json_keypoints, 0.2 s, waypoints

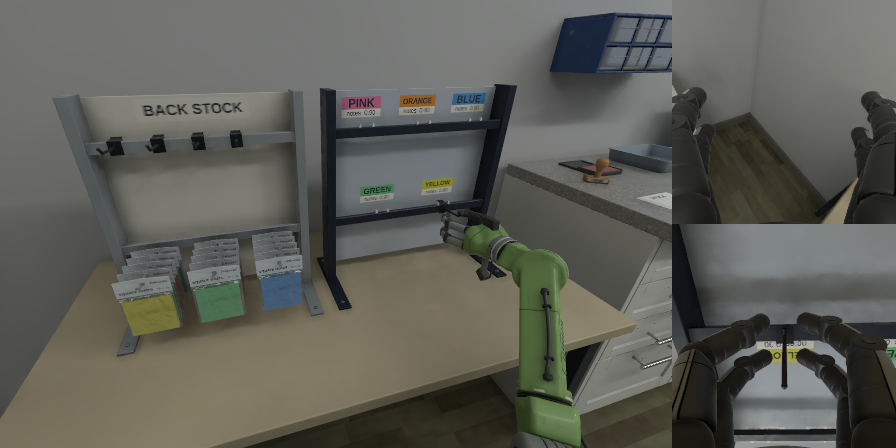R 805 -359 151, 98 19 -9, -19 98 0, 22, tips 18 -19 147, 18 19 147, -18 19 147, -18 -19 147. L 325 586 371, 52 83 -20, 85 -48 21, 126, tips 18 74 147, 18 -74 147, -18 -74 147, -18 74 147. Base. Head -5 27. Camera 124 -7 510, 89 -8 -46, -9 -100 0
{"right": {"points": [687.9, -382.3, 161.6, 809.2, -380.0, 151.2, 801.1, -338.7, 151.2], "thumb": [18.4, -19.0, 146.5], "index": [18.4, 19.0, 146.9], "middle": [-18.4, 19.2, 146.6], "ring": [-18.4, -19.2, 146.6]}, "left": {"points": [262.7, 486.6, 395.5, 387.0, 551.3, 386.2, 262.5, 621.5, 356.0], "thumb": [18.4, 74.0, 146.6], "index": [18.4, -74.1, 146.5], "middle": [-18.4, -74.1, 146.5], "ring": [-18.4, 74.1, 146.5]}, "base": [0.0, 0.0, 0.000], "head": [-0.087, 0.472]}

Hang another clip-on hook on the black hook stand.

{"right": {"points": [611.9, -378.8, 173.6, 733.3, -376.2, 163.6, 725.2, -335.3, 163.2], "thumb": [18.4, -18.8, 147.1], "index": [18.4, 18.5, 147.0], "middle": [-18.4, 19.0, 146.9], "ring": [-18.4, -19.1, 146.9]}, "left": {"points": [262.7, 486.4, 395.6, 387.1, 551.0, 386.4, 262.6, 621.2, 356.1]}, "base": [0.2, 0.4, -0.001], "head": [-0.088, 0.474]}
